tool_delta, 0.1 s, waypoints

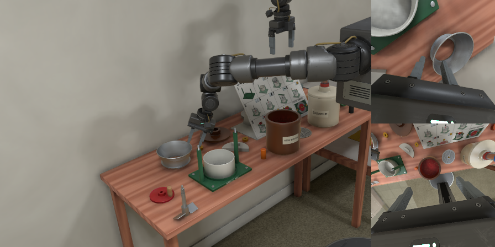R 357 450 1586, 0 100 0, 78 0 63, 110. L -45 804 1492, -39 92 4, -91 -39 10, 40. Base. Camera 1707, -5 43 90, 99 11 0

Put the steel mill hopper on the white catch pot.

R499499500 L499501508499500500500 B500500500
